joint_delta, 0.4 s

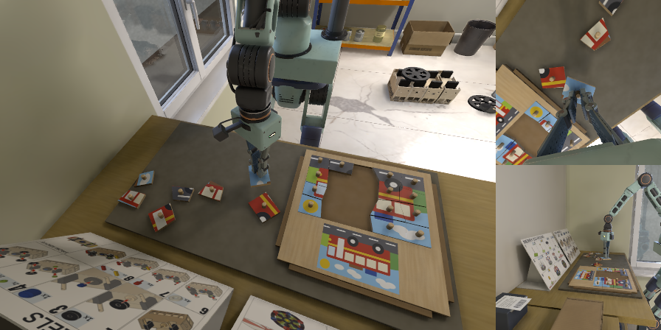R joints -4 31 -1 114 2 35 31, 478 27 92, 1 1 -100, -49 -87 -1, 11. Torso joints 368. Base. Camera 825 151 576, -57 -25 -78, -32 94 -7

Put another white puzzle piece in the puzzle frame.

R460518541466462518440489
